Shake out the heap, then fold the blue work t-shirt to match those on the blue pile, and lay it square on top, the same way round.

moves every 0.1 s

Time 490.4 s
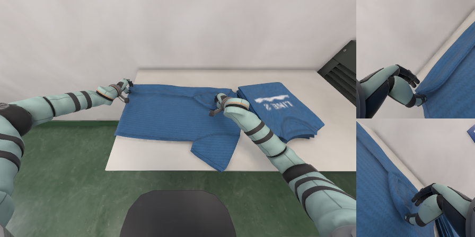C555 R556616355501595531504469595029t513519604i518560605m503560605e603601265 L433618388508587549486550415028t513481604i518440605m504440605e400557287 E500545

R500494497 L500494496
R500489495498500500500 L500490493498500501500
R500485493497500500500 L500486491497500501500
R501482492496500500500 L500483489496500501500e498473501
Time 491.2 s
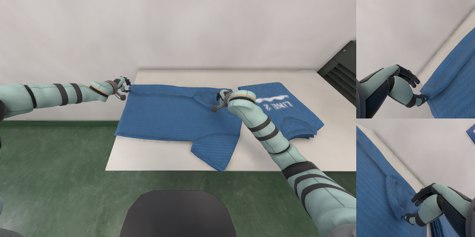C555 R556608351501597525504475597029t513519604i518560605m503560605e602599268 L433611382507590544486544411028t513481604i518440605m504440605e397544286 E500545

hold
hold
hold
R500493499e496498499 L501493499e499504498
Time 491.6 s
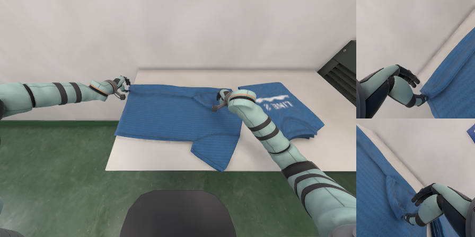C555 R556607351501597524504476597029t513519604i518560605m503560605e602599267 L433611382507590543486544411028t513481604i518440605m504440605e397544286 E500545

R500486499e491495497 L500486499501500500500e498504494
R500480498e489489495 L499479498e499499492
R500476497501500500500e489484495 L500475497e501494493
R500472498e488482496 L501472498e503490494
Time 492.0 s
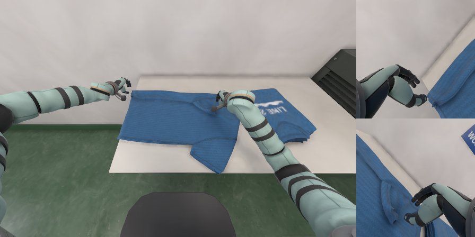C553 R556606355501597525504475597029t513519604i518560605m503560605e599604270 L433610387507590544486544412028t513481604i518440605m504440605e396551287 E500545

R500474499e488481497 L501474499e504489495
R501479500e491480497 L501478499e505489497
R501481500e493480497 L500480499e506488497
R500480499e493480497 L501480499e506487498
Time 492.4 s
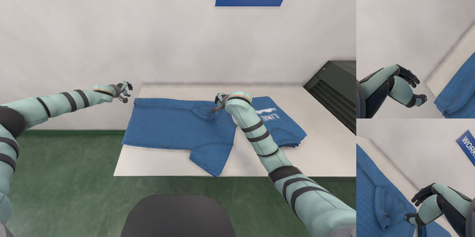C551 R556607360501597525504475597029t513519604i518560605m503560605e594604273 L433611391507590544486544411028t513481604i518440605m504440605e397554288 E500545

R500479499e492480497 L500479499e506487498
R500479499e493480497 L500480499e506487498
R500480499e493480497 L500480499e506487498
R501480499e493481497 L501480499e506486498
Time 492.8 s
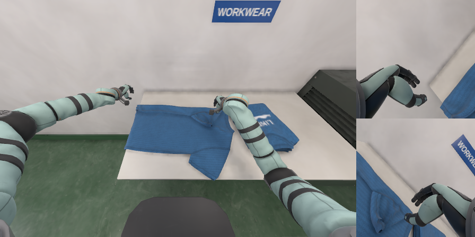C549 R556609364501597525504475597029t513519604i518560605m503560605e591607275 L433612396507590544486544411028t513481604i518440605m504440605e399559292 E500545

R501480499e492481497 L501480499e506486499
R500481499e491481497 L501481499e506487498
R500481499e491481497 L501481498e506488498
R500484499499500500500e490482496 L500483499e507490498
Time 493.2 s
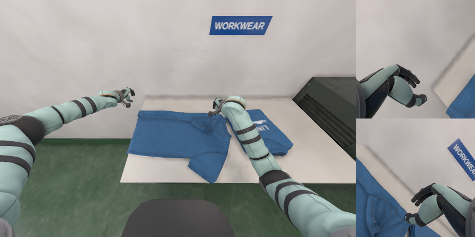C547 R556611368501597525504475597029t513519604i518560605m503560605e588609277 L433614399507590544486544411028t513481604i518440605m504440605e401563293 E500545

R501489499e490487495 L500490499e507496499
Re491496497 Le505502499
hold
hold
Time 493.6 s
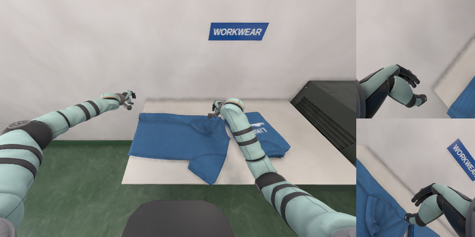C547 R556613369501597524504476597029t513519604i518560605m503560605e584610276 L433617400507590544486544411028t513481604i518440605m504440605e403566294 E500545

L501497499500500500500
hold
R500498496 L500497496
R499499487 L501500487499499500500
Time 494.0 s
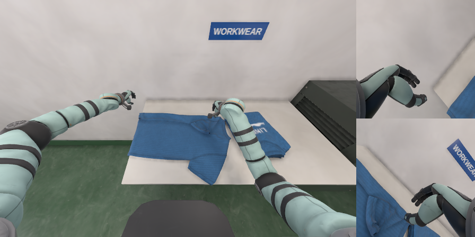C547 R556613367501597524504476597029t513519604i518560605m503560605e584610276 L433617399507590543486544411028t513481604i518440605m504440605e402566293 E500545

R498500477499500500500 L502503476497499500500
R496503465497499500500 L502507463495498501500
R495505456497499500500 L502511454494498501500
R495508453497499501500 L503513453493498500500
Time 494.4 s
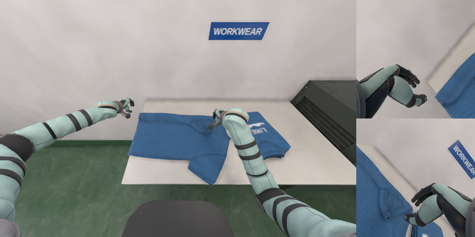C547 R554615352501598521503479598029t513519604i518560605m503560605e584616266 L433621382505593537489537408028t513481604i518440605m504440605e393569284 E500545

R495511455496499501500 L504514455493497500500
R495514458496499500500 L504516457493497500500
R496516461496499500500e501509468 L503517460493497501500
R496518462496499500500e504507468 L503517463492497501500
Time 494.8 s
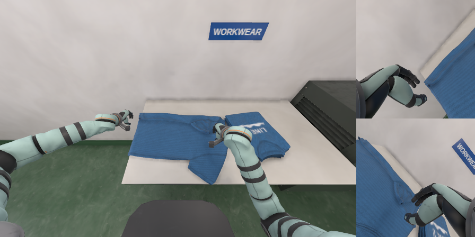C547 R552622334500599516502484599029t513519604i518560605m503560605e584622251 L435629364502596528493528404028t513481604i518440605m504440605e387572276 E500545

R496519463496499500500 L504518464492498500500
R496521465496499500500 L503519466493497500500
R496522467496499500500 L503519469493497501500
R496522469496499500500 L503520471493497501500
